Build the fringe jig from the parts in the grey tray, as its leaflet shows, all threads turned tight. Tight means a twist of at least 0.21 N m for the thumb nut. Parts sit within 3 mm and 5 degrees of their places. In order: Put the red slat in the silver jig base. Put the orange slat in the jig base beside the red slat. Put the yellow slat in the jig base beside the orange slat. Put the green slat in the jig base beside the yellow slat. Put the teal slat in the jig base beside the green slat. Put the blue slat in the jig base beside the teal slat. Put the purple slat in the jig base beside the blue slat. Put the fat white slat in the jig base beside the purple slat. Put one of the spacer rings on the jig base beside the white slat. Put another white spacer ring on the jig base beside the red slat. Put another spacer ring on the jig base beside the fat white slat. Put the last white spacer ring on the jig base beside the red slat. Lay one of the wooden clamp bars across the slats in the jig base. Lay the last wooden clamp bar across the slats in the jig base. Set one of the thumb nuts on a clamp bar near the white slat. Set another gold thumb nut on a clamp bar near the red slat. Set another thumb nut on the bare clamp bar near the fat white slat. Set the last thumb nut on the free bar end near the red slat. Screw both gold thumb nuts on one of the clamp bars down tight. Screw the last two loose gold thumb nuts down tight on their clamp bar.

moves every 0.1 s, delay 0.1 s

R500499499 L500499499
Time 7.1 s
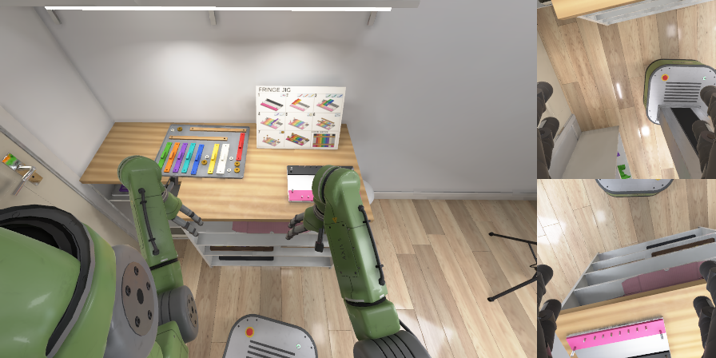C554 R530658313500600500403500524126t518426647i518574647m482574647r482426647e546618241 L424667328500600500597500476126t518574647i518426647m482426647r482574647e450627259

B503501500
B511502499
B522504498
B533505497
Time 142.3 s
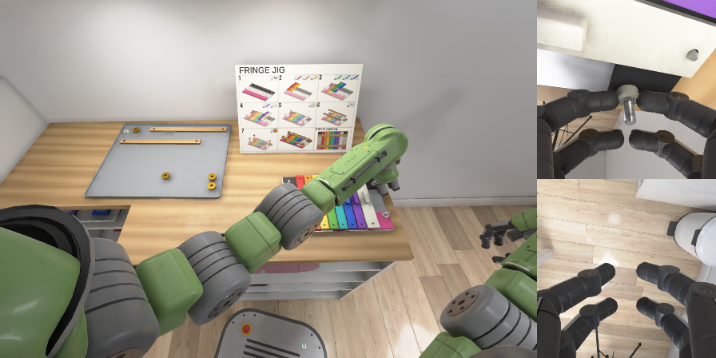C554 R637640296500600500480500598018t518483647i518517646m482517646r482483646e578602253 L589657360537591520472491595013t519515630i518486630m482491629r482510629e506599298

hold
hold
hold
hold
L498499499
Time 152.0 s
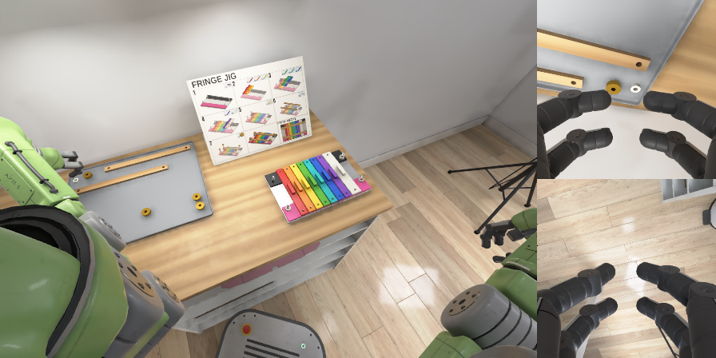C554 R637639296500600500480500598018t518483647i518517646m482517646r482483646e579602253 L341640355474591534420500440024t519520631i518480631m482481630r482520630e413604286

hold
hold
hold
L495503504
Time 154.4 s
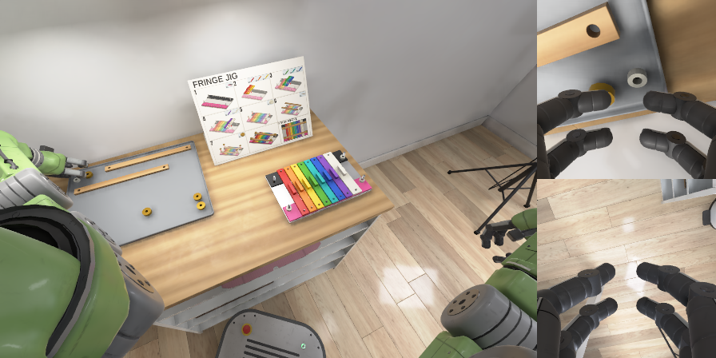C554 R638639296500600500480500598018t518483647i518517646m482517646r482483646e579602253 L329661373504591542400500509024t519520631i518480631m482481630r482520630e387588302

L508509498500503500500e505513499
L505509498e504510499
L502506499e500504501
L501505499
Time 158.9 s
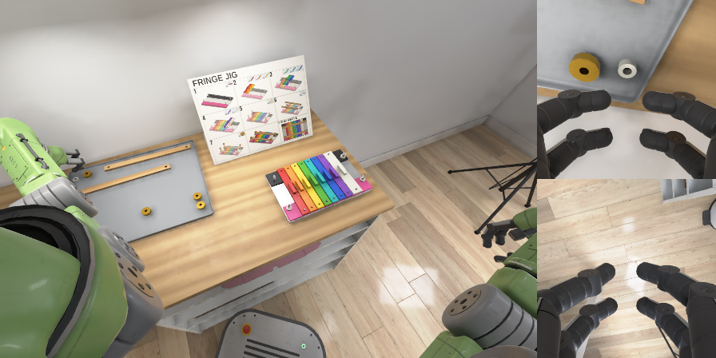C554 R638638296500600500480500598018t518483647i518517646m482517646r482483646e579601253 L323656372475591534419500441024t518520631i518480631m482481630r482520630e397597301

hold
hold
L502499499500505500500
L504500499500513500500
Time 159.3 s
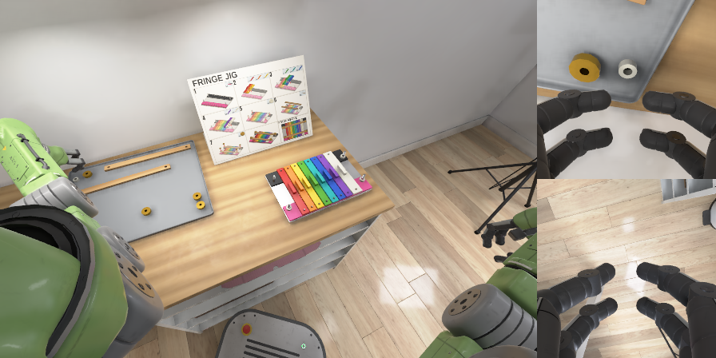C554 R637638296500600500480500598018t518483647i518517646m482517646r482483646e579601253 L324656372476591535417499445024t518520631i518480631m482481630r482520630e397598300

L507502499501526500500
L509504499501537500500
L510505498500540499500
L509504499500538500500
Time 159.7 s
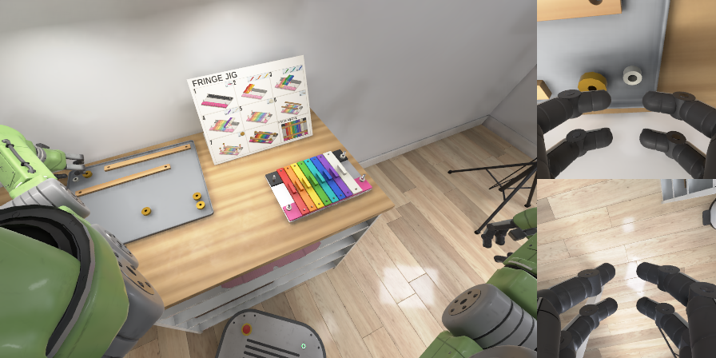C554 R638638296500600500480500598018t518483647i518517646m482517646r482483646e579601253 L328659373496591542400500491024t518520631i518480631m482481630r482520630e392595300

L510505499500530500500
L511506499500518500500
L510507499500508500500
L507509499
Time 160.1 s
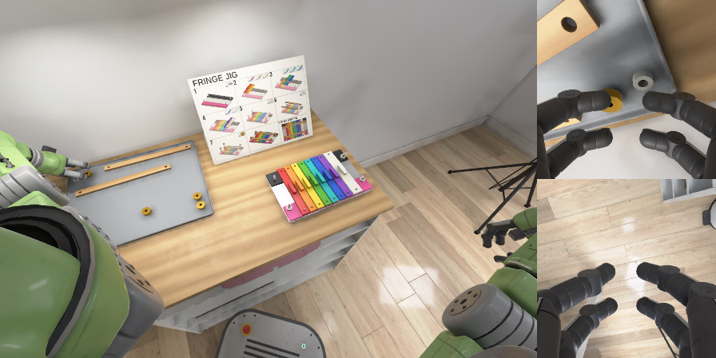C554 R638638296500600500480500598018t518483647i518517646m482517646r482483646e579601253 L331662373506591542401500515024t518520631i518480631m482481630r482520630e388590301

L503508499
L501506499
L501503499
Lt500501501
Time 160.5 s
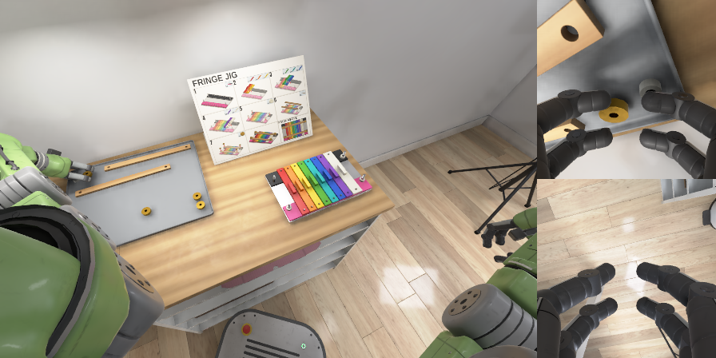C554 R637638296500600500480500598018t518483647i518517646m482517646r482483646e579601253 L331664373506591542401500515023t518519630i518480631m482481630r482520630e388591302

L502502498t500502501
L504502497
L507502496t500502502
L509502495
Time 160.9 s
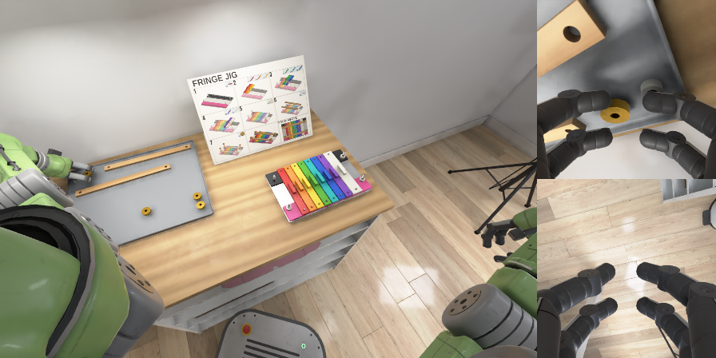C554 R637638296500600500480500598018t518483647i518517646m482517646r482483646e579601253 L332664373506591542401499515024t518520630i518480631m482481630r482520630e389593301

L511502494
L511503494t500501502
L511503494
L510501495t500500501
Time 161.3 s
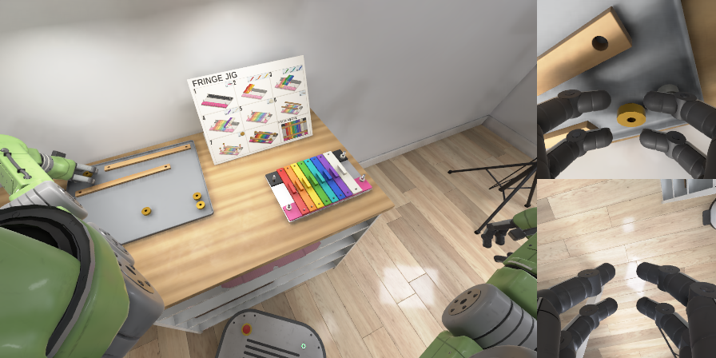C554 R637638296500600500480500598018t518483647i518517646m482517646r482483646e579601253 L336664371506591542401499515025t518521631i518480631m482481630r482520630e393599298

L511500495
L510499495t500499500
L509498495t500499499
L508499495
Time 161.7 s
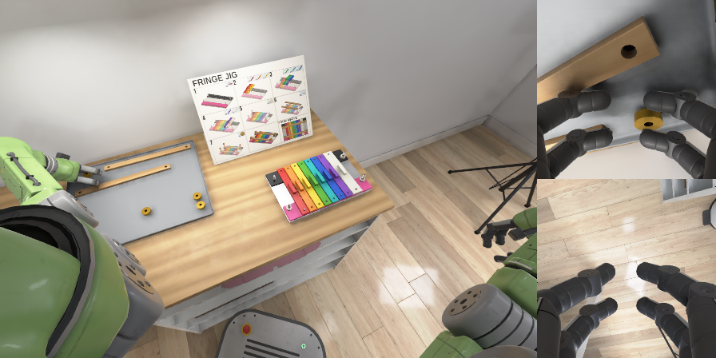C554 R637638296500600500480500598018t518483647i518517646m482517646r482483646e579601253 L340664369506591542401500514024t518520631i518480630m482481630r482520630e397603296

L505499496
L503498498
L501496499i500499501
L500492500
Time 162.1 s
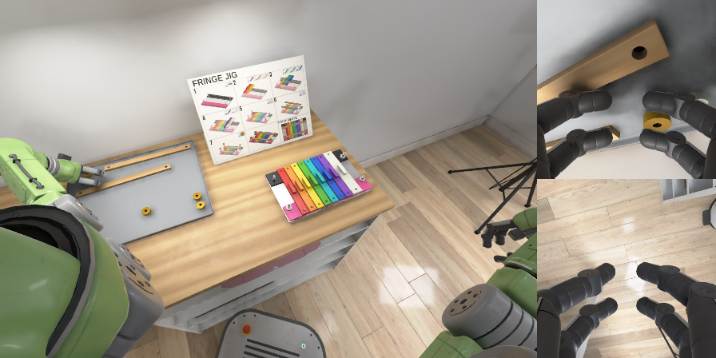C554 R637638296500600500480500598018t518483647i518517646m482517646r482483646e579601253 L341664369506591542401500515023t518520631i518480630m482481630r482520630e398604295

L496487499501493500500
L489481499500478500500
L485481500500466500500
L485485501500464500500
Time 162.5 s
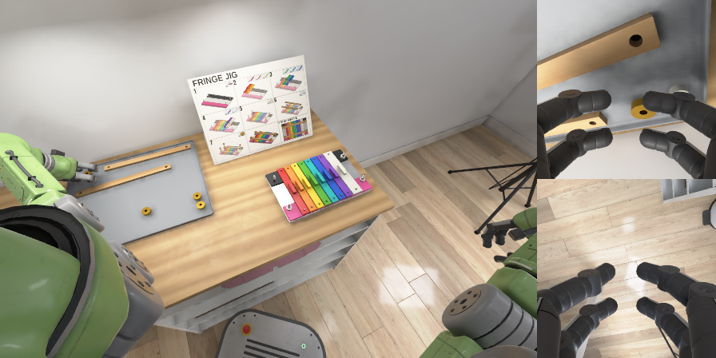C554 R637638296500600500480500598018t518483647i518517646m482517646r482483646e579601253 L336657369492591541402500481024t518520631i518480631m482481630r482520630e400604295

L489493500500472500500
L494497500500486500500
hold
Le501508500
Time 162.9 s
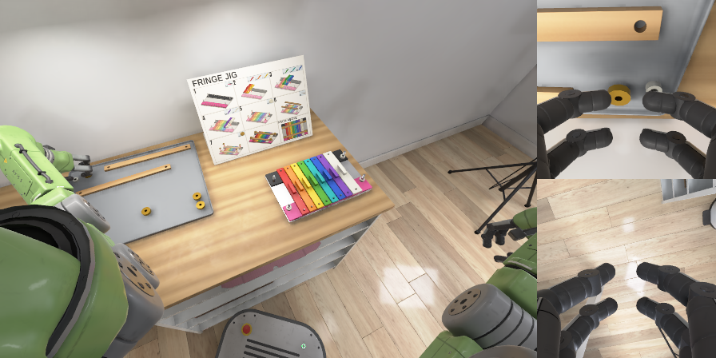C554 R637638296500600500480500598018t518483647i518517646m482517646r482483646e579601253 L334656369485591539407500463024t518520631i518480631m482481630r482520630e402604295

hold
hold
hold
L496499500500496501500
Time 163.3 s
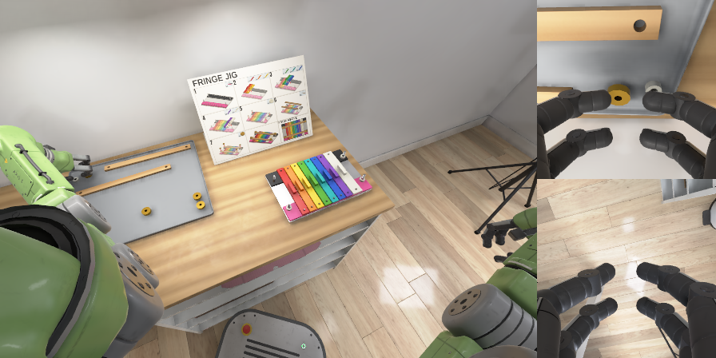C554 R637638296500600500480500598018t518483647i518517646m482517646r482483646e579601253 L333656369485591539407500463024t518520631i518480631m482481630r482520630e402605295

L490499502500492501500
L482499505500487500500
L477499507500483500500
L480498506501485501500
